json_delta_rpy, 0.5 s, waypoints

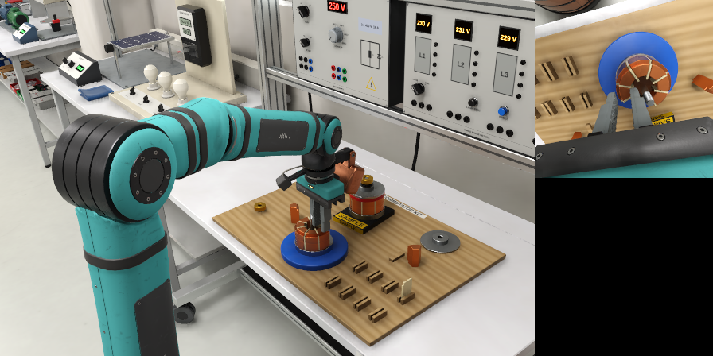R 546 310 104, 0 3 -100, -16 99 2, 20. Camera 30 -612 796, 35 81 -47, 90 -44 -9

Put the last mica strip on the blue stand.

{"arm": {"position": {"x": 15.7, "y": -55.7, "z": 18.1}, "rotation": {"roll": -0.5, "pitch": -0.1, "yaw": 0.0}}}
